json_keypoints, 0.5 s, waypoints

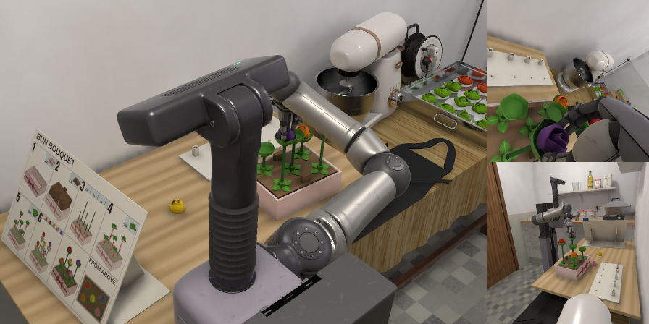R 440 -505 361, 1 0 -100, 45 -89 1, 34, tips 13 12 105, 20 59 105, 5 58 105, -9 35 50. Base. Camera -409 389 1167, 60 -53 -59, -65 -76 2
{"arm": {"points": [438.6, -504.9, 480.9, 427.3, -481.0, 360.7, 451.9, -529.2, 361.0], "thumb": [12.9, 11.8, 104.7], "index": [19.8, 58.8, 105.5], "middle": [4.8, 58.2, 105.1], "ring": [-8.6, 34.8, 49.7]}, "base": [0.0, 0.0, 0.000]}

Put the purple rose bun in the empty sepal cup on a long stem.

{"arm": {"points": [432.7, -499.1, 478.5, 424.9, -481.7, 358.4, 442.8, -516.8, 358.6], "thumb": [12.9, 17.1, 104.3], "index": [19.3, 56.8, 104.6], "middle": [4.8, 55.8, 104.5], "ring": [-8.6, 34.8, 50.3]}, "base": [0.1, 0.0, 0.000]}
